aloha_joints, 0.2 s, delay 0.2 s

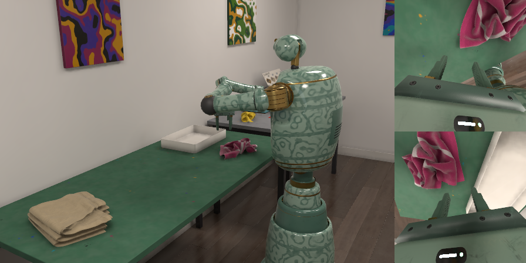R joints 74 25 -57 80 115 -135 -21, 558 -172 185, 1 1 -100, 90 44 1, 50. L joints 87 14 -83 94 121 -119 70, 448 15 184, -1 2 -100, -77 -64 -1, 60. Torso joints 341. Base. Camera -582 1877 764, 52 -81 -27, -84 -54 -3
[1.516, 0.242, -1.452, 1.647, 2.112, -2.069, 1.214, 0.54, 1.287, 0.437, -0.997, 1.391, 2.001, -2.354, -0.372, 0.45, 0.341, 0.000, 0.000, 0.000]

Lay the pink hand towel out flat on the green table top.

[1.460, 0.306, -1.457, 1.699, 2.049, -2.042, 1.185, 0.61, 1.239, 0.428, -0.981, 1.380, 1.928, -2.313, -0.420, 0.45, 0.341, 0.000, 0.000, 0.000]
